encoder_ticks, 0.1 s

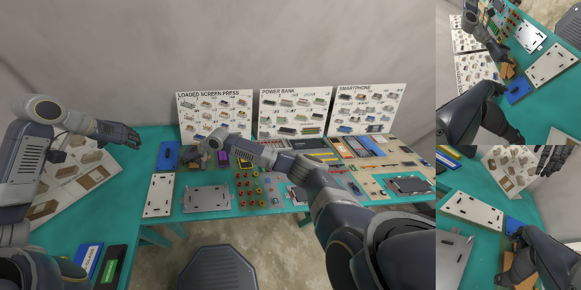R joints 16 59 -81 77 68 -53 -17, 492 81 81, 1 3 -100, 32 95 3, 55, tips 15 -2 124, 15 95 126, 6 43 74, -10 40 66, -21 39 60. L joints 64 67 -56 96 76 -97 -69, 492 331 251, 34 34 -88, -17 94 30, 96, tips 15 12 123, 21 -106 124, 4 -106 125, -12 -107 122, -28 -104 102. Torso joints 610. Base. Camera 112 -5 666, 65 -6 -76, -8 -100 0
2234,2721,1126,2923,2826,1441,1855,55,15,-2,124,15,95,126,6,43,74,-10,40,66,-21,39,60,2771,2811,1411,3143,2908,948,1263,96,15,12,123,21,-106,124,4,-106,125,-12,-107,122,-28,-104,102,610,0,0,2048

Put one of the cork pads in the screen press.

2234,2722,1126,2923,2826,1440,1856,55,15,-2,124,15,95,126,6,44,74,-10,40,65,-21,39,59,2862,2808,1330,3138,3012,959,1253,96,15,12,123,21,-106,124,4,-106,125,-12,-107,122,-28,-104,102,610,0,0,2048
